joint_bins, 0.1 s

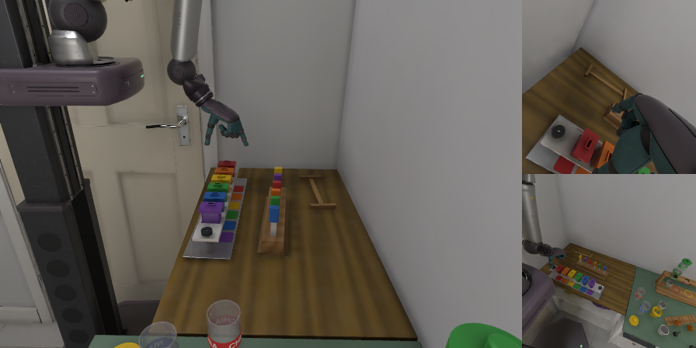R joints -17 53 7 137 27 -48 -1, 379 99 164, 0 0 -100, 100 -8 0, 70, tips 15 -12 123, 15 105 124, 6 43 77, -10 40 66, -21 39 59. Torso joints 947. Camera 438 -843 493, 4 91 -42, 100 -4 1

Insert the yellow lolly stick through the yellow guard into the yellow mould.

130 126 127 127 127 131 127 151 128 135 129 128 123 129 128 128 127 128 128 128 128 128 128 128
